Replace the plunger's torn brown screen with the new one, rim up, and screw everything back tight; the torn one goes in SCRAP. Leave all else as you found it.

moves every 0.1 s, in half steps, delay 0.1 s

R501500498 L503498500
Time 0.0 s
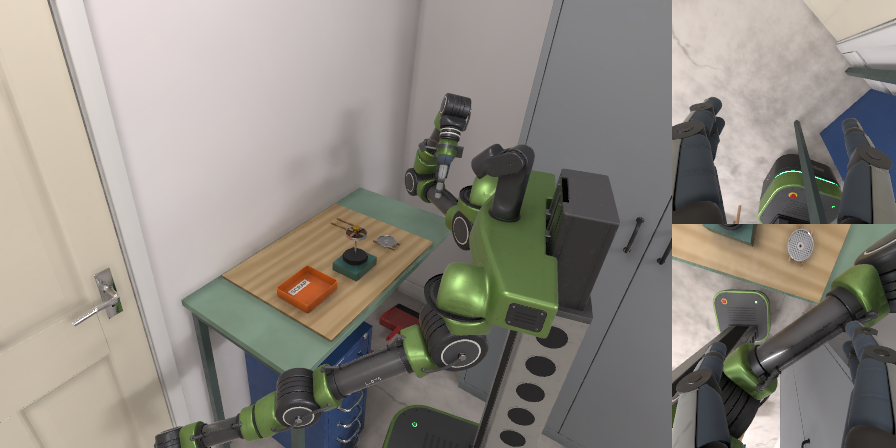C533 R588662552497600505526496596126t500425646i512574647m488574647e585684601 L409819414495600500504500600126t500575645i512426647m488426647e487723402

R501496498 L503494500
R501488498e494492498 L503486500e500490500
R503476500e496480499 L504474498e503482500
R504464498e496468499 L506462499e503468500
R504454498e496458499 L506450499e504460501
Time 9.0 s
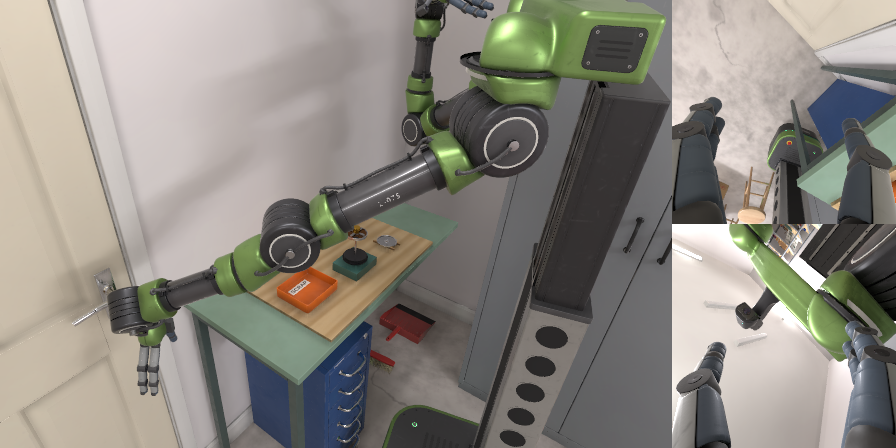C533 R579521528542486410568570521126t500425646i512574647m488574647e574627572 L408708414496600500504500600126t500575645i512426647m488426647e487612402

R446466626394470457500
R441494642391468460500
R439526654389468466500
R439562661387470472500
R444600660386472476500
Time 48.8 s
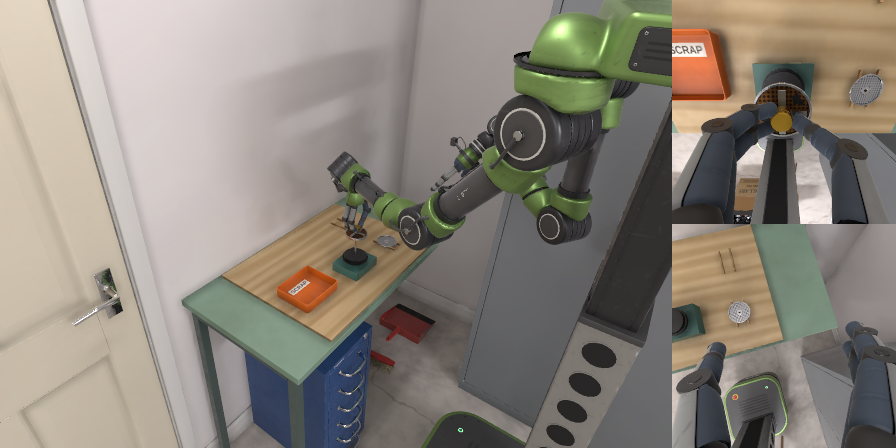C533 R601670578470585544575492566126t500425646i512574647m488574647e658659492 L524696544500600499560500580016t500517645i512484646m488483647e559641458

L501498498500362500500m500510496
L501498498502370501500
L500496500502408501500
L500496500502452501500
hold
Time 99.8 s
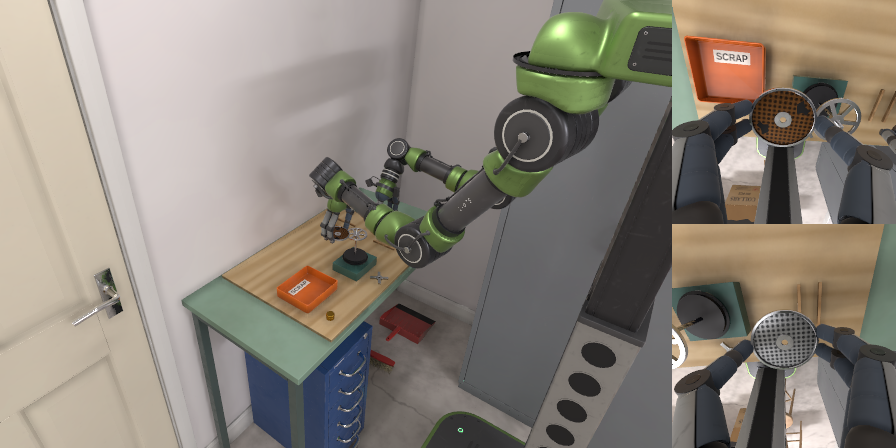C533 R547702566500600501561499580067t500458645i512542647m488541647e625651524 L507693528495600504561499579067t500542645i512459647m488458647e556646447

R458464418 L431578433507498511500
R460484422499500502500 L438592440507498511500
R465496429 L447594445507498511500
R470502438 L455584454507500511500
R478502454 L466562465
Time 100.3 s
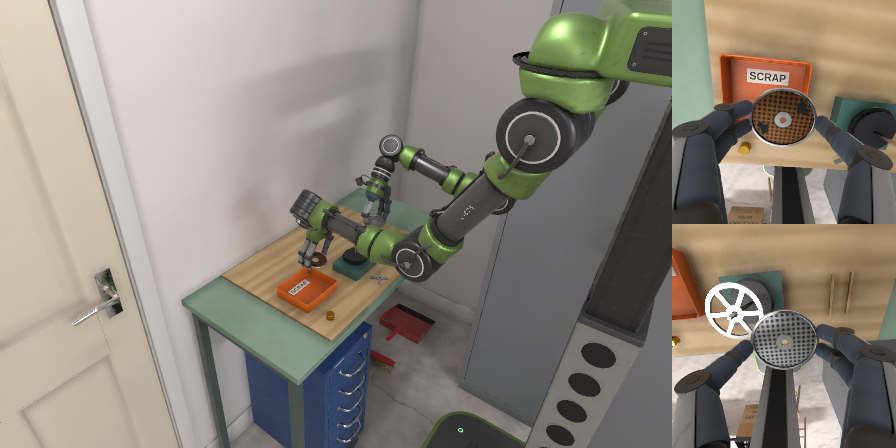C533 R538694549500600500561500580067t500458645i512542647m488541647e622651519 L491710514488599510560499580067t500542645i512459647m488458647e554648439

R486502469 L479542478502500507500
R494500485 L490520487
hold
hold
hold
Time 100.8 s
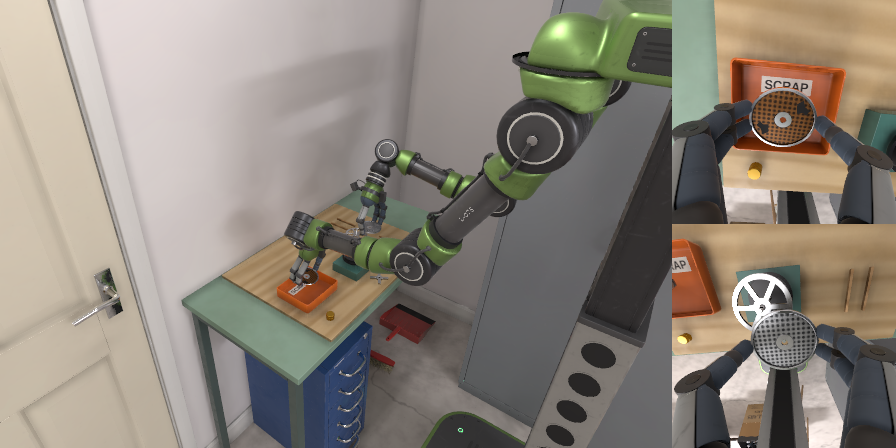C533 R534695542500600500561500580067t500458645i512542647m488541647e622651516 L486719509484598512560500580067t500542645i512459647m488458647e553648437

hold
hold
L502498501
L503498502
hold
hold
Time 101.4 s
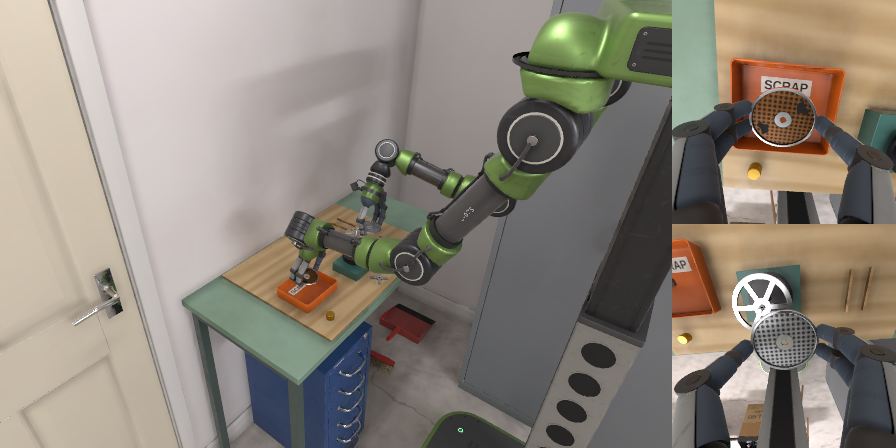C533 R535695543500600500561500580067t500458645i512542647m488541647e622651517 L486719509484598512560500580067t500542645i512459647m488458647e553648437

hold
R493498499 L504504498
R480500499 L504512498
R462500500 L505528497
R450502501 L504542498500502500500
R452502500 L502550497
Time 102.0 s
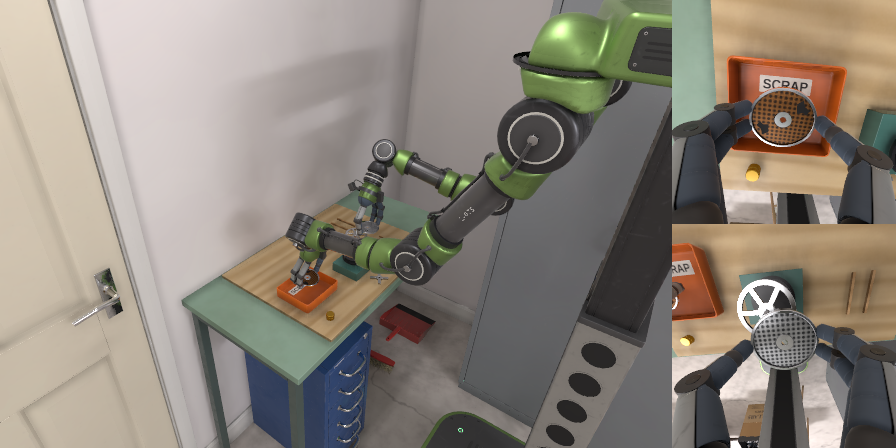C533 R532695543500600500560500580067t500458645i512542647m488541647e619650517 L486721509484598512560500580067t500542645i512459647m488458647e553648438

R462500500 L502550497
R480502499 L504542498
R493504499 L504530498
R501506498 L503516500
R503506500 L504508498
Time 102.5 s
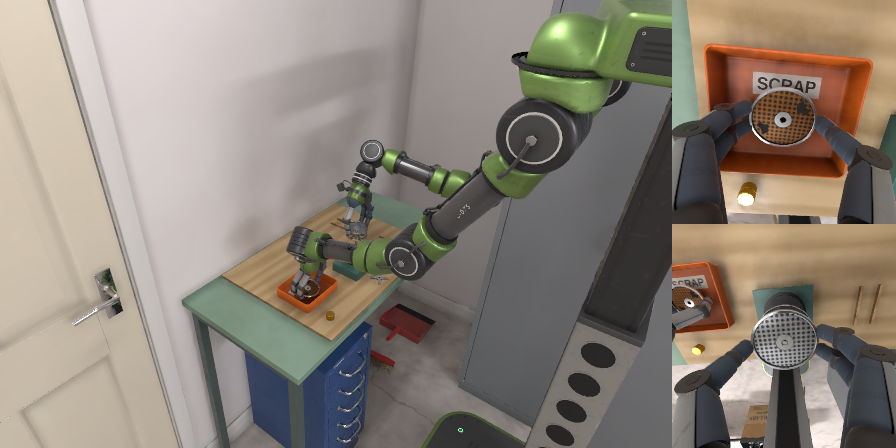C533 R524696543500600500560500580067t500458645i512542647m488541647e613647519 L486731509484598512561500579067t500542645i512459647m488458647e550646440

R503508500
hold
R503504500
hold
hold
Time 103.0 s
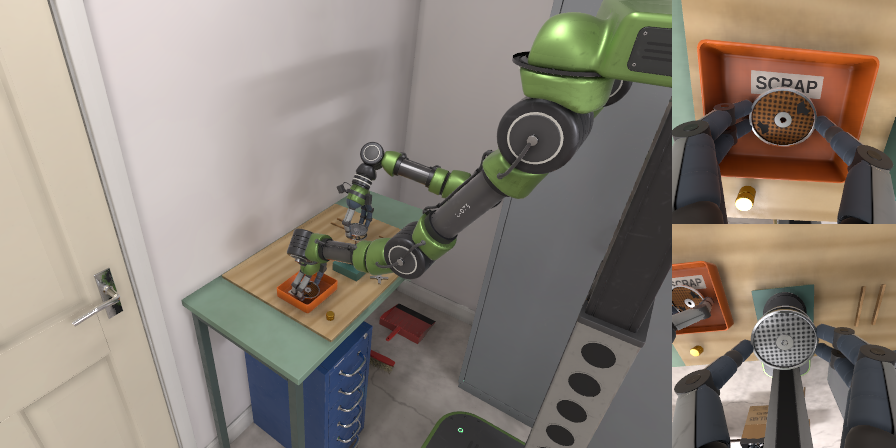C533 R524698543500600500561500580067t500458645i512542647m488541647e613647519 L486732509484598512561500579067t500542645i512459647m488458647e550646440

R501498498
hold
L501500498t500491499i500507499m500508499
R503502500 Lt500497500i500503500m500503500
R503506500 Lt500501500i500499500m500499500
R503512500 L503498500t500502500i500498500m500497500
R501516498 Lt500503500i500496500m500496500
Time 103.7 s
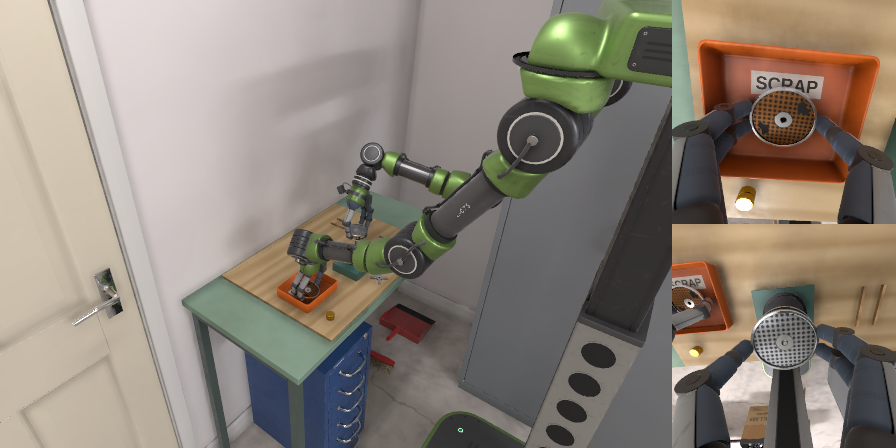C533 R524698543500600500561500580067t500458645i512542647m488541647e613647519 L486732509484598512561500579068t500544645i512458647m488458646e549646440

R501516498 L503492500m500496500
R501512498 L501482498
L501466498t500501500m500499500
L502452497t500501500
L503442500
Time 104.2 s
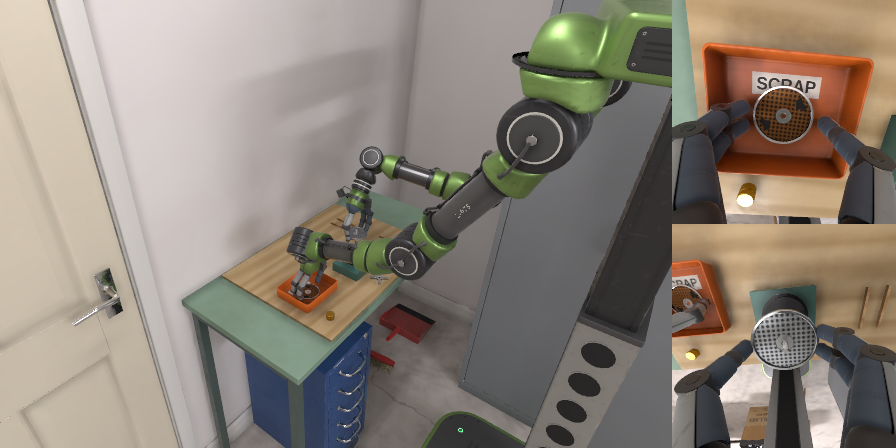C533 R524701543500600500561500580067t500458645i512542646m488541646e613647519 L486730509484598512561500579075t500546645i512455647m488454646e550646439

L503442500
L503454500
L501466498
hold
hold
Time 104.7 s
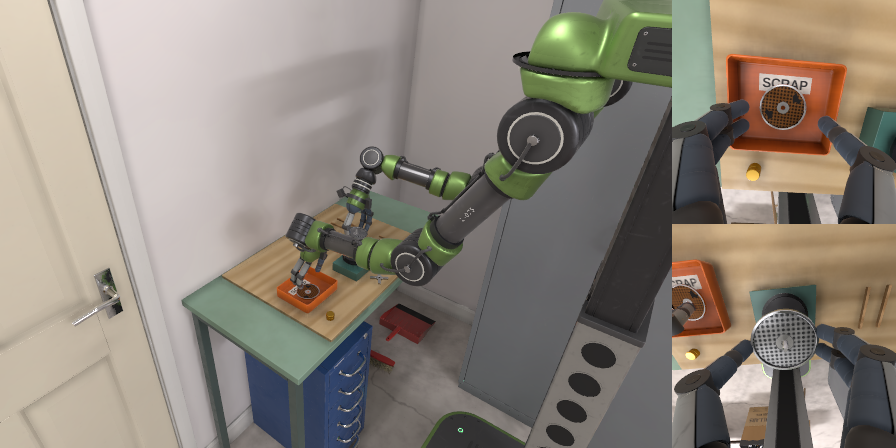C533 R524701543500600500561500580067t500458645i512542646m488541646e613647519 L487720509484598512561500579076t500547645i512455647m488454646e553648437

hold
hold
Rt500506500i500495500m500495500 L506496499502500501500t500508500i500491500m500492500
Rt500499500i500499500m500499500 L511496499502502501500t500517500i500483500m500484500
R503494500t500499500i500502500m500502500 L521496496502506504500t500523500i500476500m500477500
R503488500t500498500i500503500m500503500 L531494494502508507500t500521500m500483501
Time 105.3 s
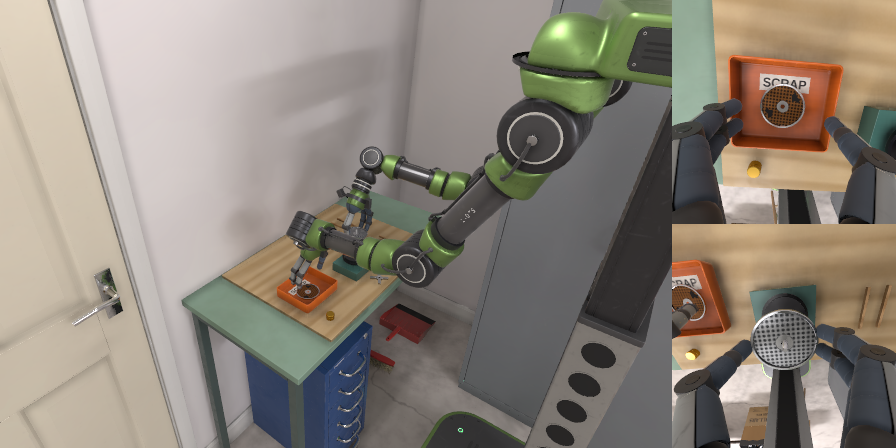C533 R524701543500600500561500580069t500456645i512542647m488542647e613647519 L487719509483598513561500579098t500558646i512443647m488443647e554649437

R506478499t500497500i500504500m500504500 L540492491504512511500i500487499m500487499
R511468499500502500500t500492500i500507500m500507500 L551490490506514512500m500494500
R528462500502504501500t500485500i500515500m500515500 L563492488504516511500
R549466503505508504500t500479500i500521500m500521500 L571496490501514508500
R576476504506512505500t500477500i500519501m500519501 L576500494498512506500
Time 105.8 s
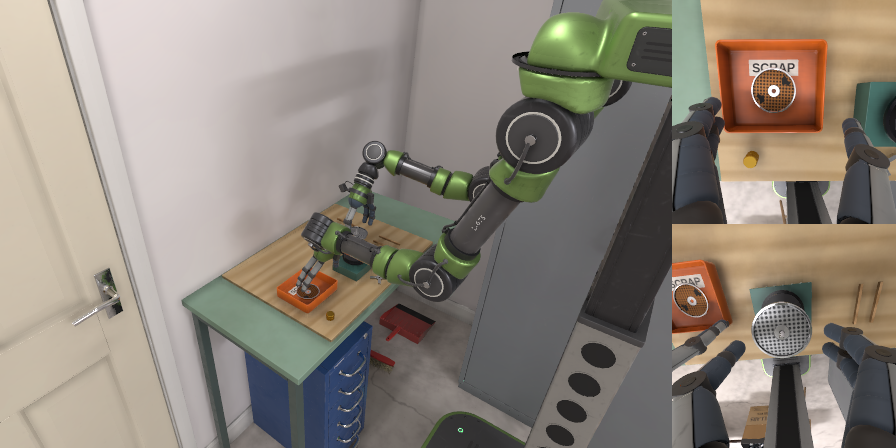C533 R526696543499600501562500579093t500444645i512554647m488554647e614648519 L497717507478596517568503573126t500576646i512425646m488425647e563654431

R599486507508516506500t500485500i500516499m500516499 L577506497494510501500
R615496507509518507500t500492499 L577512500491508495500
R620506506509520507500t500498500 L574518503489504491500
R612524504508516503500i500501500 L569522506486502489500
R597544506504514501500m500501500 L559520509484500488500
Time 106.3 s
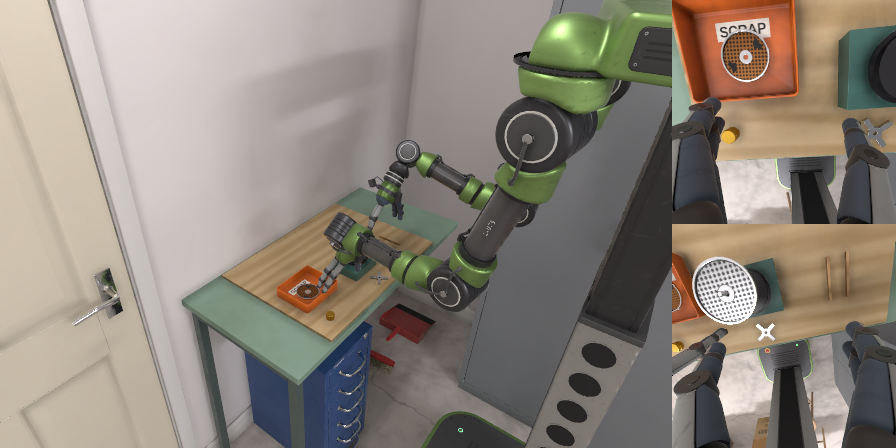C533 R548694545494600507571499570126t500425645i512574646m488573646e634656511 L513720507480597513573506568126t500576646i512425646m488426647e572657427

R575568506501508496500 L547520512483500486500
R556588503499506492500 L538520513484500485500
R536600503496502489500 L527518514484500485500
R523604500496500489500 L520516513486500486500
R510594500496500489500 L513510513487500490500
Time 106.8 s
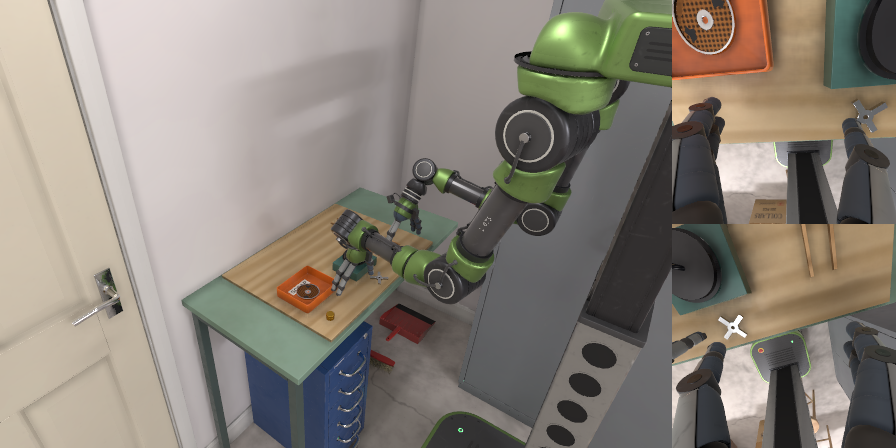C533 R562711546499600507575496567126t500425646i512574647m488574646e647659505 L522724509490599501574507567126t500576646i512425646m488426647e571655431

R504580498497500490500 L510506510491500493500
R501556498498500493500 L506504505494500495500
R502536497498500496500 L503502502
R501518498
R501506498 L503500500
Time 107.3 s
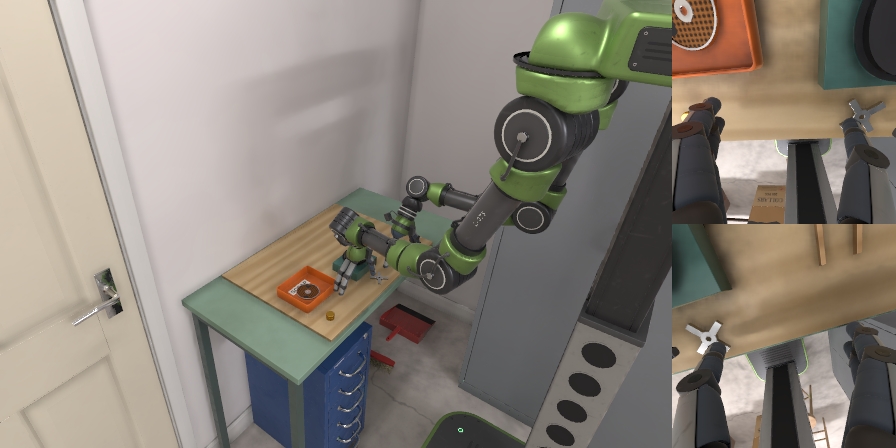C533 R563726546505600505574493567126t500425646i512574647m488574646e644658506 L524726511495600495574507567126t500576646i512425646m488426647e568653436

hold
hold
hold
R500504497 L503504500
R499512494 L504512501
R498522493 L507522501500502500500
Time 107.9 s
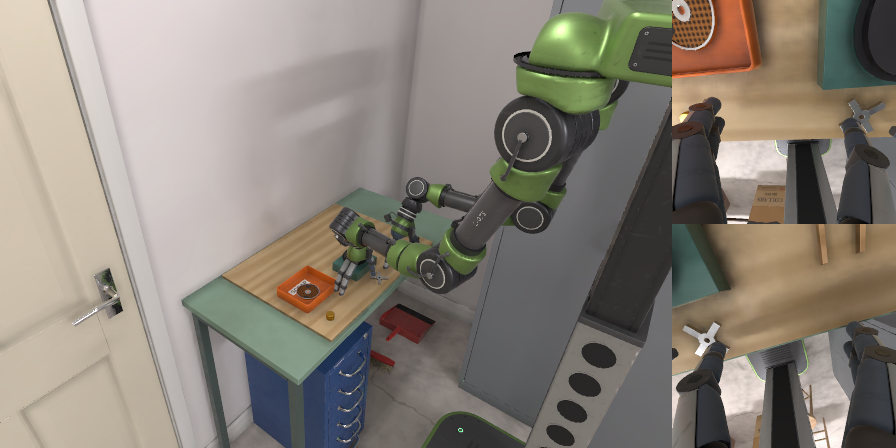C533 R563727546505600505574493567126t500425646i512574647m488574646e644658507 L524726511495600495574507567126t500576646i512425646m488426647e568653436

R499530492 L508528503
R498530493 L507530501
R499526494 L504526501
R498518496 L504518501
R498512493500502500500 L505510504
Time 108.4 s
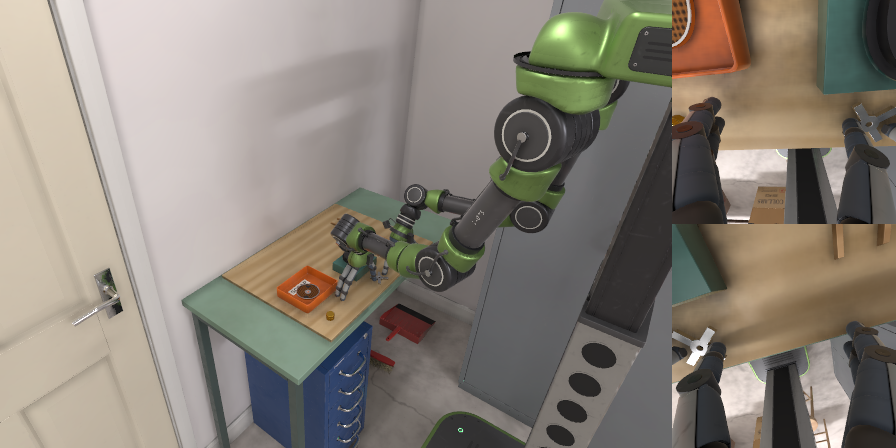C533 R562732545505600505574493567126t500425646i512574647m488574646e643658507 L525732512495600495574507566126t500576646i512425646m488426647e567653438

R493504492 L508504506
R495500491 L509502505
R495500493 L509500502
R497500495 Lt500501499
R498498496t500497499 L504498501
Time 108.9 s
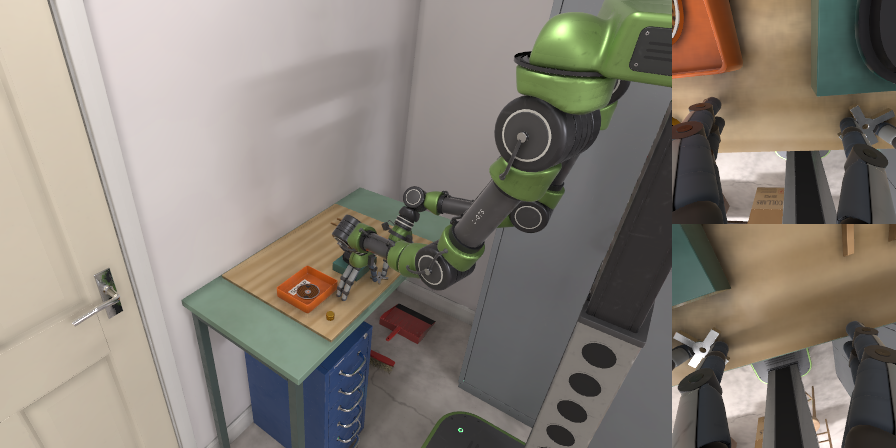C533 R561733544505600504575493566126t500428647i512574647m488574646e643658507 L526733513495600496574507566126t500573647i512425646m488426647e567653438

R500494497t500496498 L503494500t500503498
R500484497t500495498 L503484500t500504498
R500474497t500494497 L502474497t500505498
R500468497 L504468498t500506498
R502470497t500493497 L504470498t500507497
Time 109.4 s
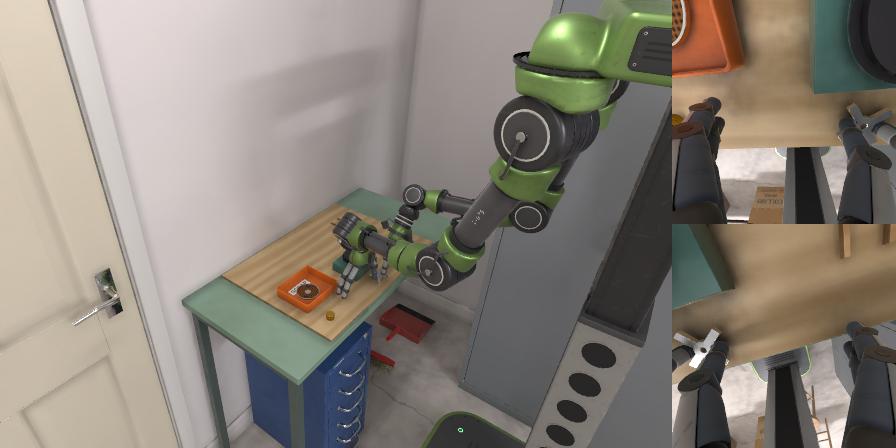C533 R561731544505600505575493566126t500428646i512574647m488574646e643658507 L526731513495600495574507566126t500572646i512425646m488426647e568653438

R501478498
Rt500492497 L503488500t500507497
Lt500508497
hold
Rt500492496 Lt500509496
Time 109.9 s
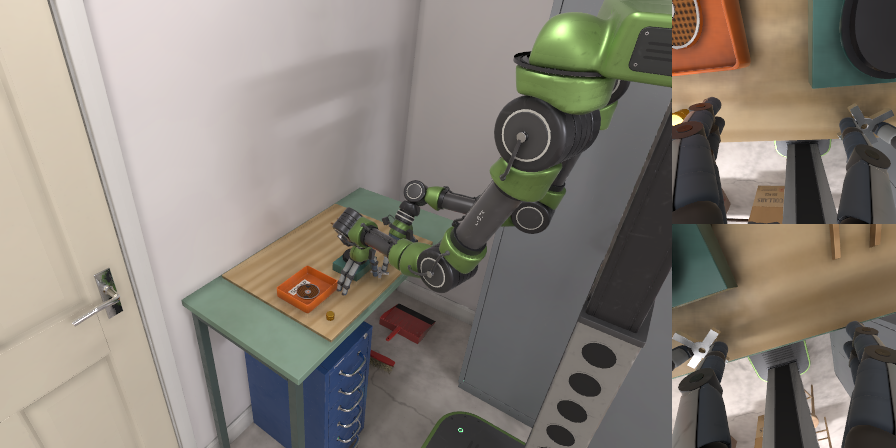C533 R561728544505600505575493566126t500427646i512574647m488574646e643658506 L526728513494600495574507566126t500573647i512425646m488426647e568653437

hold
R498490496t500491496 L504492501
R498482496 L504482501t500509495
R498464496 L504464501t500510495
R500448497t500490495 L504448501
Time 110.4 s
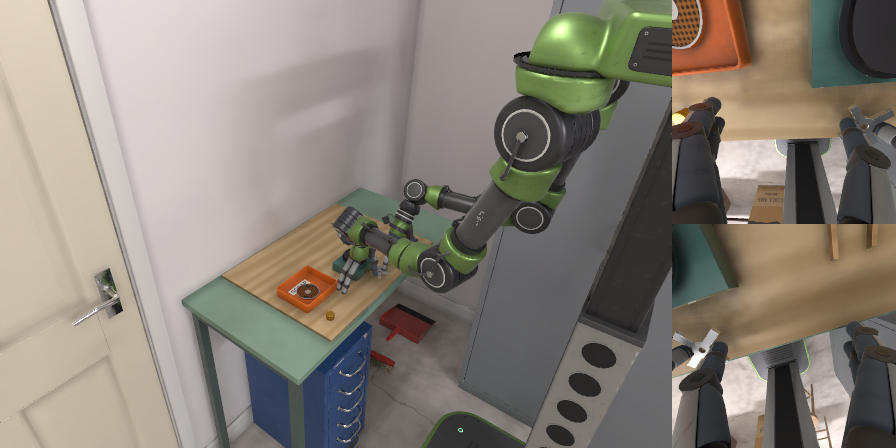C533 R561726544506600505575493566126t500427646i512574647m488574646e643658506 L526726513494600495574508566126t500573646i512425646m488426647e568653437

R500426497 L504428501t500511495
R498410496 L504412501t500512495
R497400495499502502500t500489495 L499400504501504498500
R497396495500506500500 L494396508501508498500
R494400495500514500500t500488494 L488400516501514498500t500512494
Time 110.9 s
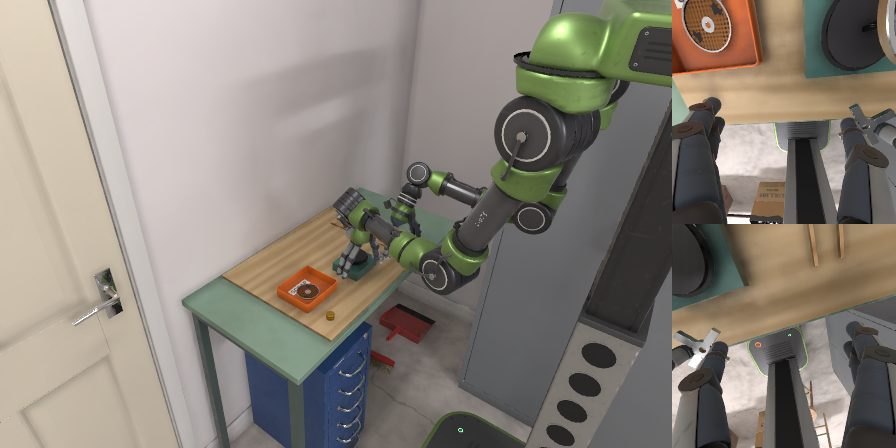C533 R561710544505600505575493565126t500427647i512574647m488574646e644658506 L526710513494600495575507566126t500574646i512425646m488426647e569654436

R489410494500518500500 L480410522500518497500
R484428495499524502500 L468428531500524497500
R475444496499528502500t500488494 L460444537500528497500
R468466498499530502500 L451466546501532498500t500513493
R462482500499532502500t500487493 L446482549501532498500
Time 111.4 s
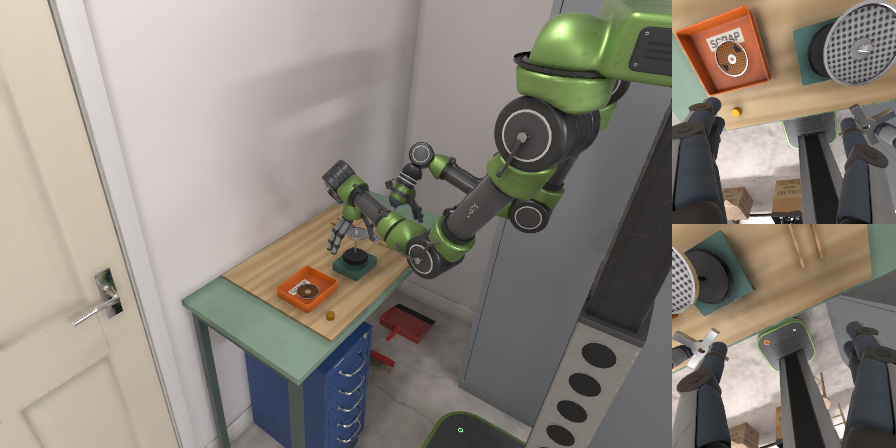C533 R559694543506600504585493553126t500426646i512574647m488574646e642658507 L519694519494600496584507553126t500574646i512425646m488426647e562649444

R458494502499532502500 L443494552500532500500
R456498504499532502500 L446498552500532500500t500513493
R460500502500528503500 L454500545501528498500t500513493
R464498500500522503500t500487494 L465500538501524498500
R473498499500516503500 L476498527501518498500t500514493
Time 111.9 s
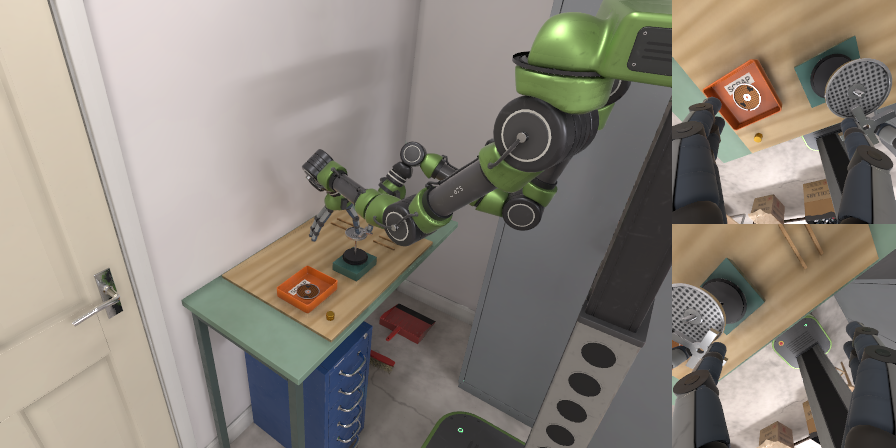C533 R551693545507600502594493532126t500425645i512574647m488574646e638657509 L506693530493600497594507533126t500574646i512425646m488426647e550637458

R481496498500510503500 L488498518501512498500
R490496497500506503500 L498498509
R492496497 L503498502501504498500t500514493
hold
Lt500514493
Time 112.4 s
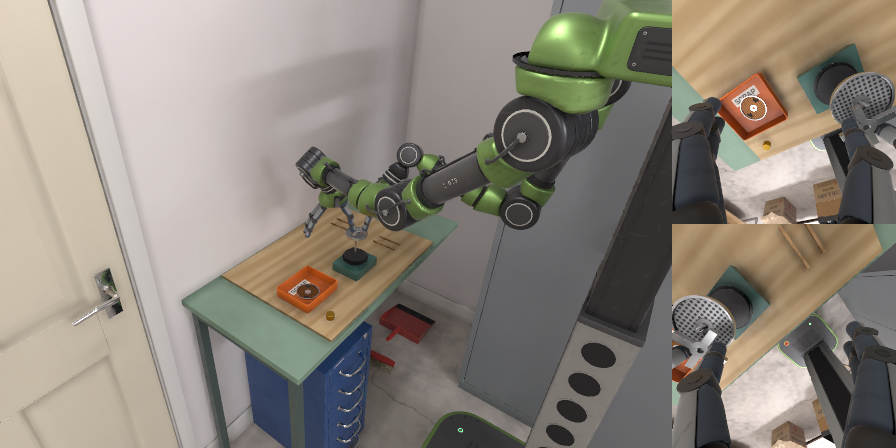C533 R548694545507600502596493526126t500425646i512574647m488574646e636657509 L503693533493600497596507526126t500575645i512425646m488426647e545630463

Rt500487493 L508498499501500498500
hold
hold
hold
R492496507t500486493 L505498509
R489498517 L502498520
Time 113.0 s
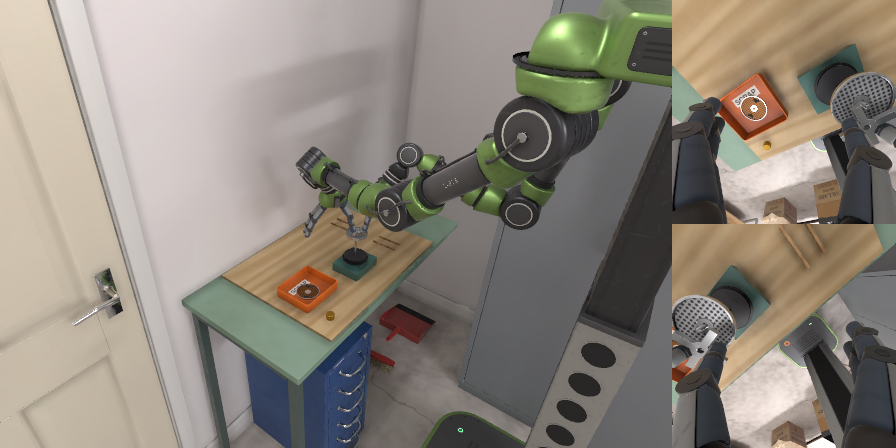C533 R548694545507600502596493526126t500426646i512574647m488574646e636657509 L503693533493600498596508526126t500575646i512425646m488426647e545631463

R487498526 L499498527t500514493
R487498526 L499500527
R489498517 L502502520
R492500507 L507502511
R496502499 L509504502t500514492
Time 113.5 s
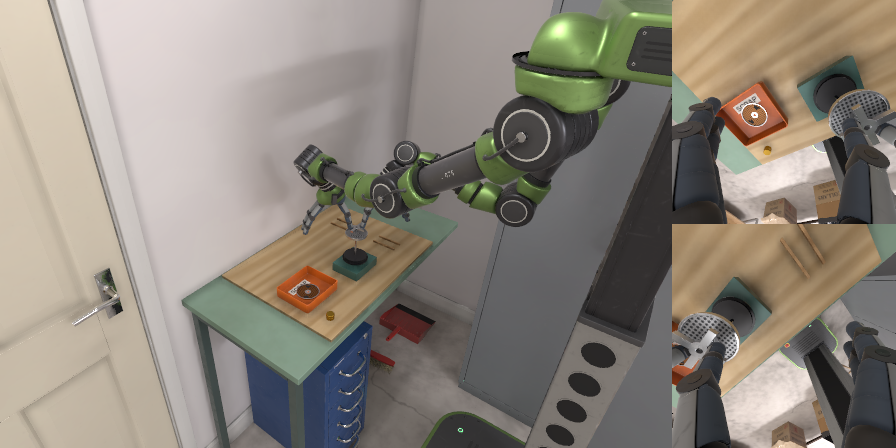C533 R547694550507600502596493526126t500425645i512574647m488574646e634656511 L501694537493600497596508526126t500575646i512425646m488426647e543625467

R495504496 L511506499
R495504496 L511506499
R495504496 L510506500
hold
hold
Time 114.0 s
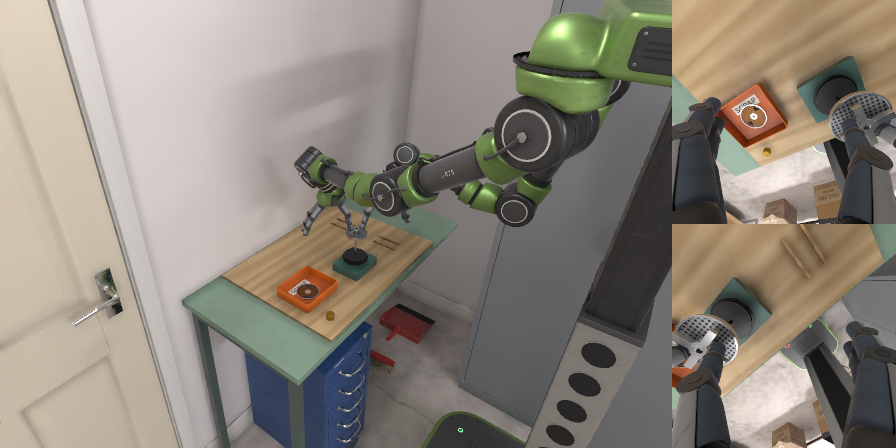C533 R547696550507600502596493526126t500425645i512574647m488574646e634656511 L501695538493600498596508526126t500575645i512425646m488426647e542624468

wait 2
R495498496 L510500497
R495502496 L510504497
R494508498t500488494 L508510499
R494512498 L510514500
R496510499 L510512500t500515493
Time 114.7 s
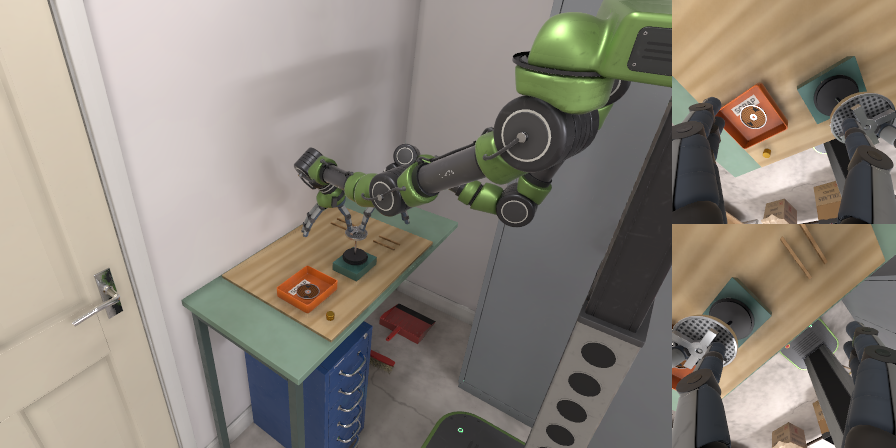C533 R547697549507600502596493526126t500425645i512574647m488574646e634656511 L501696537493600498596508526126t500575645i512425646m488426647e542624468

R497506498 L508508499
R500502497t500487493
R501498498 L504498498
R504494498500500500500 L502496497
R503488500 L500490497
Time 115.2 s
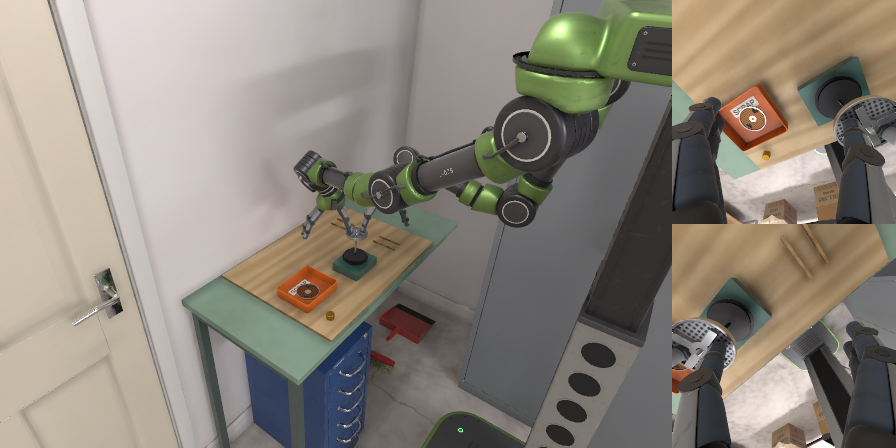C533 R547699550507600502596493526126t500425646i512574647m488574646e635656511 L501698537493600498596508526126t500577646i512425646m488426647e542623468

R504476498 L501478496t500511493
R503464500 L501466496
R504462498t500492495 L502464497t500507494
R503466500t500493496 L502468497t500506496
R501478498t500495497 Lt500504497
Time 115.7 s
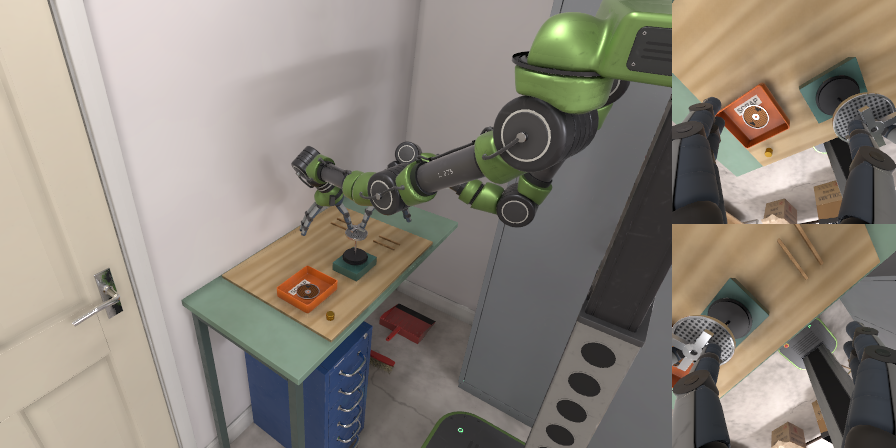C533 R548694550507600502596493526126t500420643i512574647m488574646e634656511 L499694537493600498596507526126t500581642i512425646m488426647e541623468

Rt500496498 L502488497t500503498
Rt500497499 Lt500502499
Rt500499500 Lt500501500
Rt500500501 Lt500500501
Rt500501500 Lt500499501
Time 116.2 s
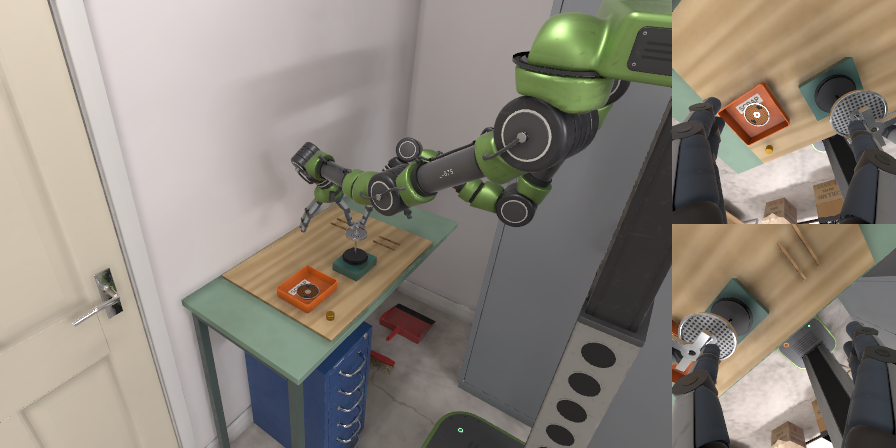C533 R548692550507600502596493526126t500419643i512574647m488574646e634656511 L499692537494600498596507526126t500581642i512425646m488426647e541623468

R501500498t500501500 L504500498t500498502
R501504498t500502500 L504504498t500497502
R501510496t500504502 L505510497t500496502
R501514496 L505512497
R501512496 L505512497t500498501
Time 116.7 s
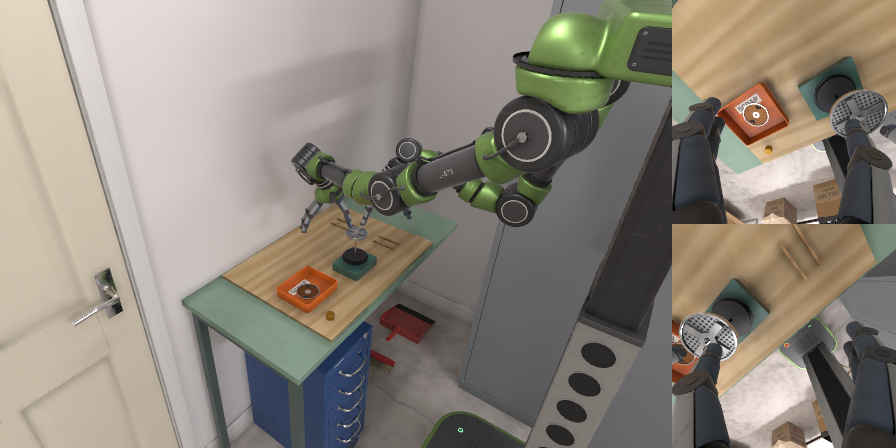C533 R548692550507600502596493526126t500422644i512574647m488574646e634656511 L500693537494600498596507526126t500577645i512425646m488426647e541623468

R500510497 L502508497
R500508497 L502506497
L502504497
R501506498 L502506497
R501506498 L502506497
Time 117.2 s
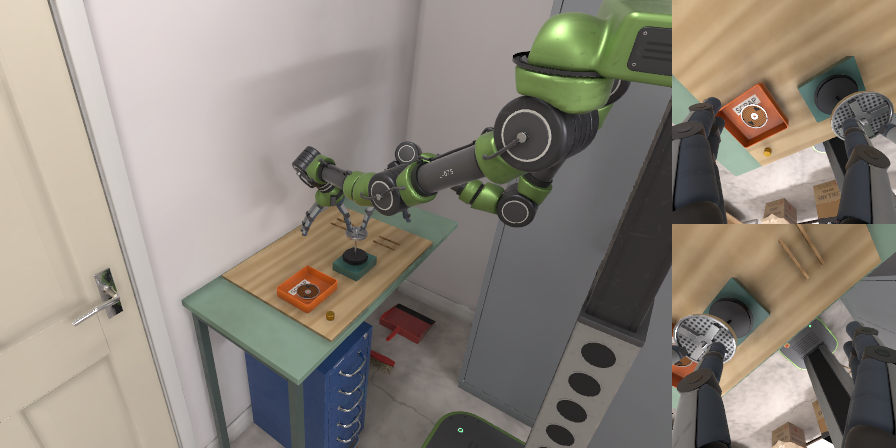C533 R548695550507600502596493526126t500424645i512574647m488574646e634656511 L500695537494600498596507526126t500576646i512425646m488426647e542623468

R502508497 L502506497
R502506497 L502504497
L502502497
hold
hold
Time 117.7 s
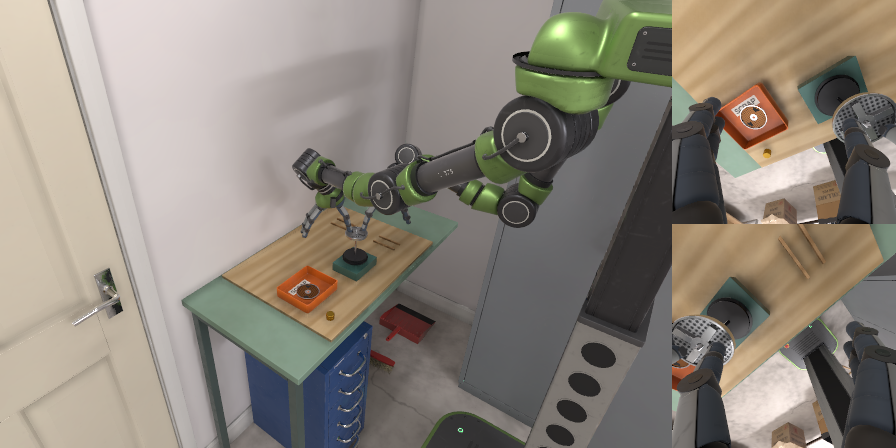C533 R548697550507600502596493526126t500425645i512574647m488574646e635656511 L500697537494600498596507526126t500576646i512425646m488426647e541623468

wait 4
L502498494
hold
hold
hold
R503492500 L501490498t500495500i500505501m500505500
R506484502 L500482497t500488500i500513501m500512500
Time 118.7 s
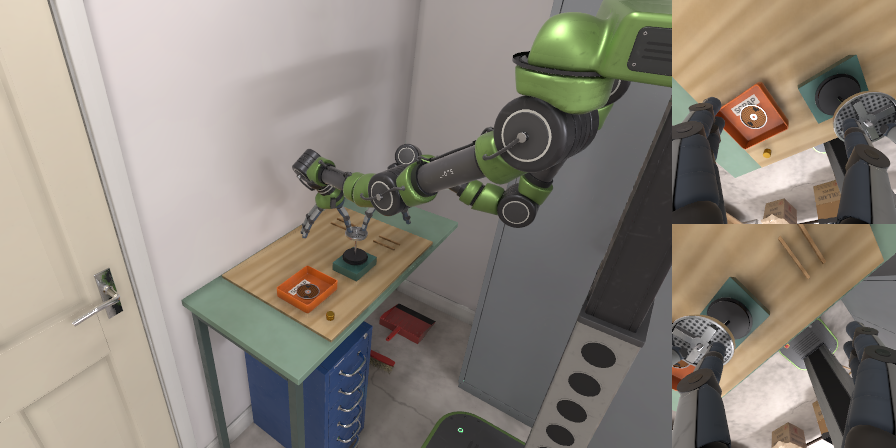C533 R548697550507600502596493526126t500425645i512574647m488574646e635656511 L500697537494600498596507526126t500575646i512426646m488426647e542623468

R516474512503496502500 L499472489503496502500i500512500
R528472522508488503500 L497468478506490502500t500490499i500510499m500510499
R548482543512478507500 L501474460513480503500t500489499i500510499m500510499
R561494561517470508500 L504484447518470504500t500489500i500511500m500511500
R571504574520466511500 L508494435520464503500t500488500i500512500m500511500
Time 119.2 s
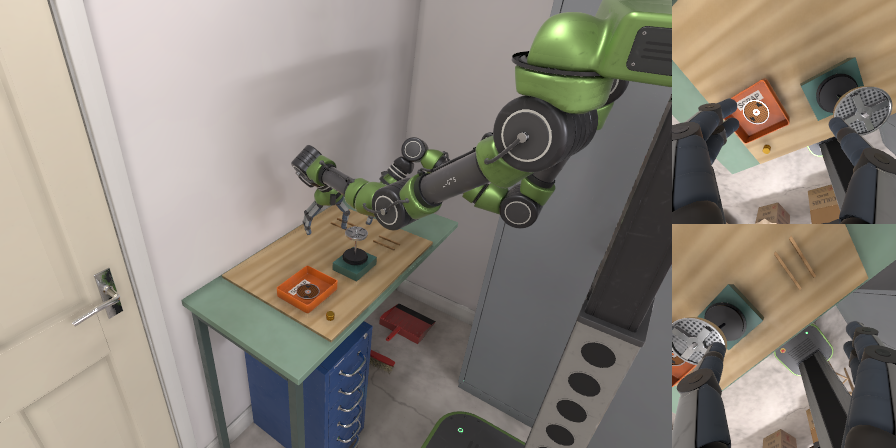C533 R553692555504600507594494534126t500425645i512574647m488574646e637657511 L500691533492600502594506533097t500557645i512444647m488444647e544630463

R575510580523462510500 L508498432522462505500t500487500i500512500m500512500
R575512582524462511500 L509498431522460505500t500488500i500512500m500511500
R575514582524460511500 L508500432522460505500t500488500i500512500m500512500
R577514584524460511500 L509500433522460505500t500488500i500512500m500512500
R577512584524460511500 L508502432522462505500t500488500i500512500m500512500
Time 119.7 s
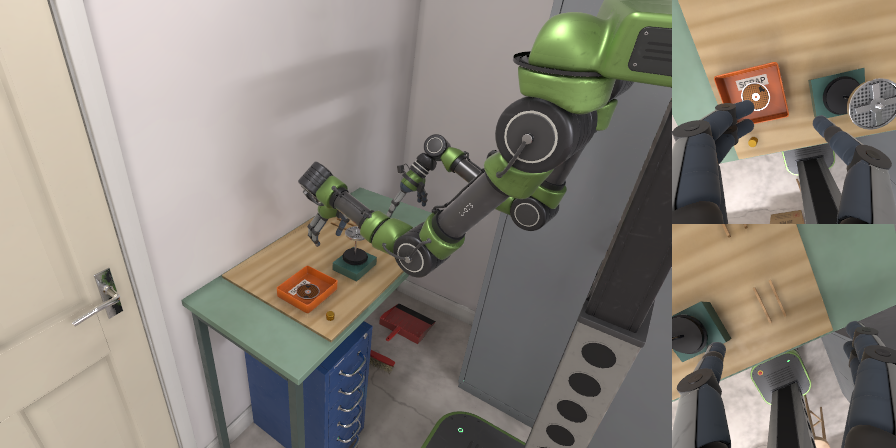C533 R569695573491597522581494558126t500425645i512574647m488574646e645658509 L501691519486598515580502560061t500539646i512462647m488461647e555647443

R575512580523462510500 L509504431519462505500t500498500i500502500m500502500
R570512576523464510500 L509512428516466502500t500494499i500505499m500505499
R555510559517472508500 L509532421507474498500t500499500i500501500m500501500
R540506542513480506500 L509554415498484493500t500494499i500504499m500505499
R521502522 L506574408487492487500t500499500i500502500m500503500
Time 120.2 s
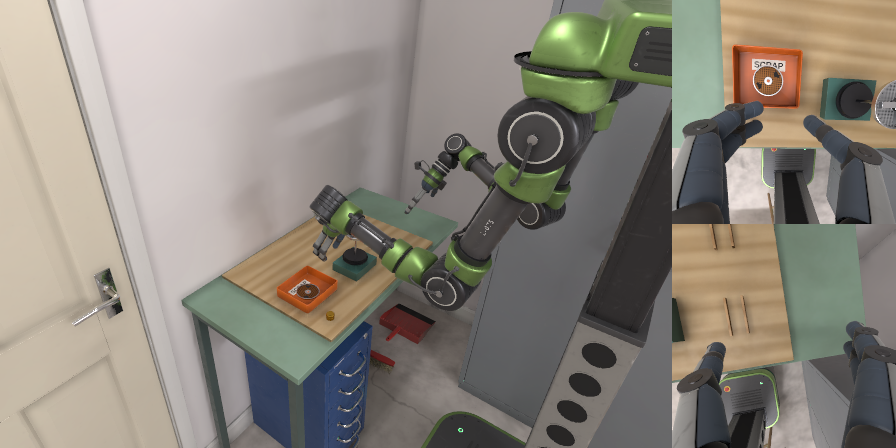C533 R583697589476592532564490576126t500425645i512574647m488574646e649658510 L502694504480596522563495578044t500530645i512470646m488469646e569656427

L506586405482496484500t500497500i500502500
L505590410479500481500t500494499i500505500m500505500
L507590421479500481500t500499500i500501500m500501500
R501498498500500500500 L505584445481500482500t500502500
L503578467481500485500t500504501
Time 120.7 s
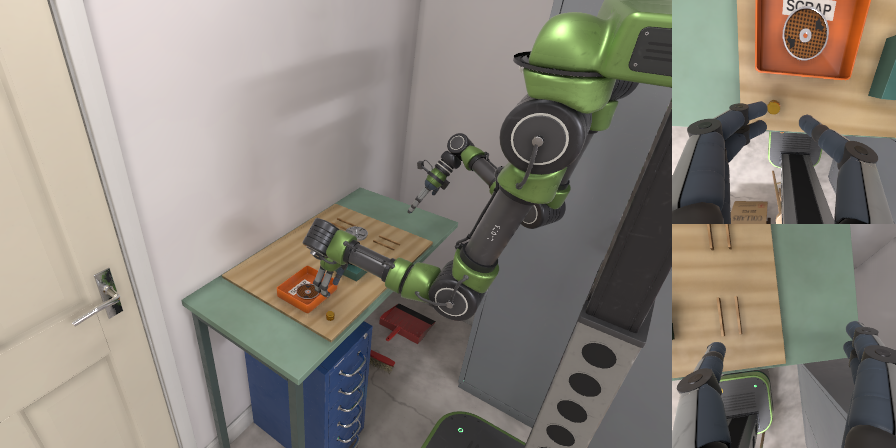C533 R584698592474591534562489578126t500425645i512574647m488574646e649658511 L504713485492599509561497580035t500526645i512474646m488474646e572657421

L501560486484500488500
L502542494489500491500m500499500
L501520498494500495500
hold
L501500498
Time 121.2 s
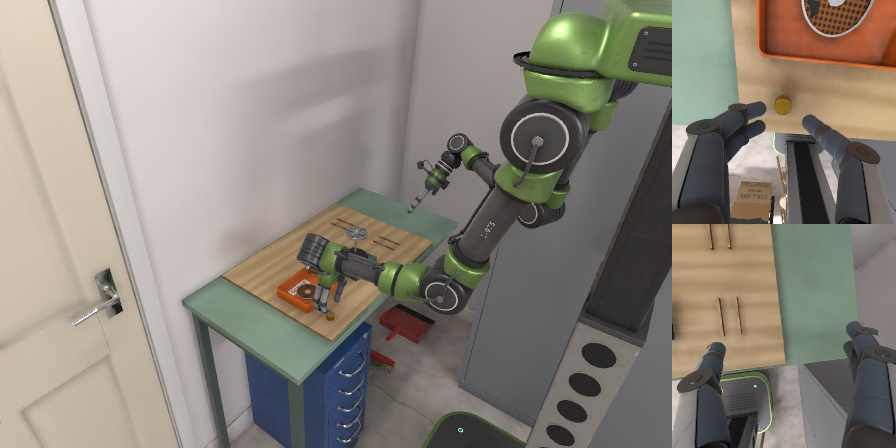C533 R584698592474591533562489578126t500425645i512574647m488574646e649658511 L504724482500600500560500580039t500529645i512473646m488472646e567656424

hold
hold
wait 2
L500500500
L500500500
hold
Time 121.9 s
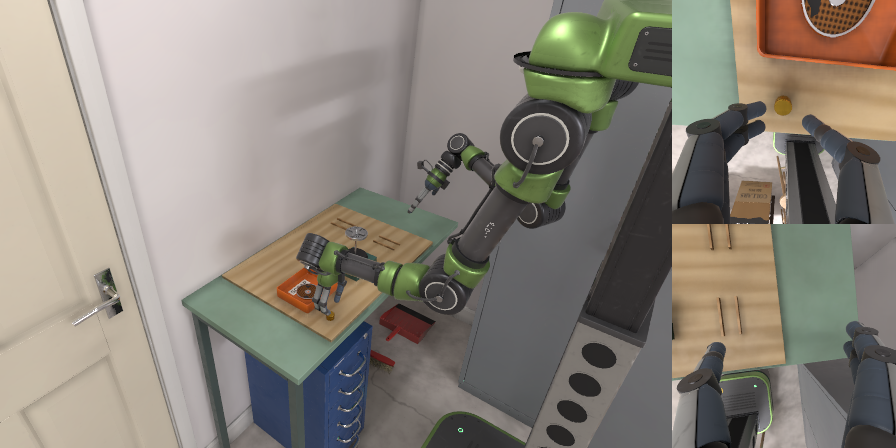C533 R584698592474591533562489578126t500425645i512574647m488574646e649658511 L504724482500600500560500580039t500529645i512473646m488472646e567656424

hold
L500506500t500496500i500503500m500504500
L502512501t500495500i500504500
L503524500t500495500m500504500
L503532500t500499500i500500501m500500501
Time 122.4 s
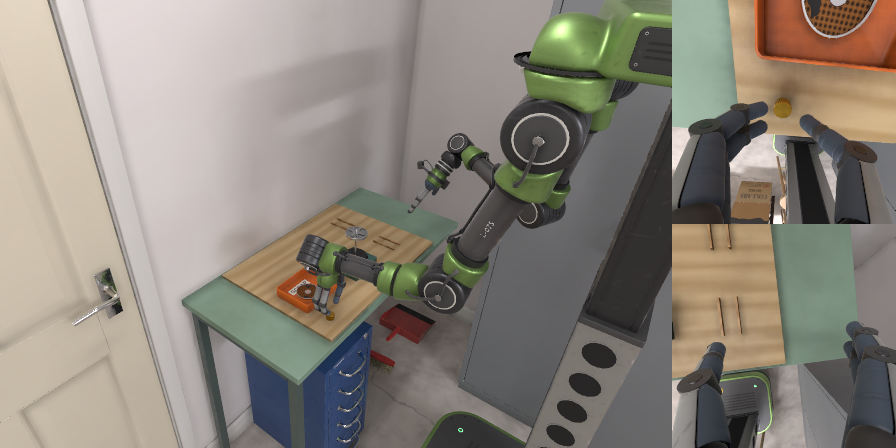C533 R584698592474591533562489578126t500425645i512574647m488574646e649658511 L504726483500600500560500580033t500525645i512475646m488475646e566656424

L501534498t500496499i500502500m500503500
L501532498t500499500i500502500m500502500
L501524498t500496499i500503499m500503499
L501516498t500501500i500501500m500501500
hold
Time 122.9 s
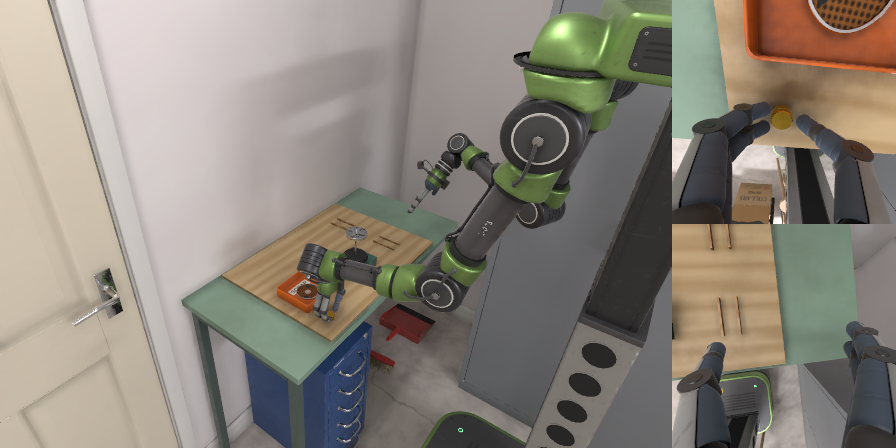C533 R584698592474591533562489578126t500425645i512574647m488574646e649658511 L504732483500600500560500580027t500522645i512478646m488478646e565655425

hold
hold
Lt500497500i500504500m500504500
Lm500505500
Lt500496500i500505500m500505500
Lt500496500i500504500m500505500
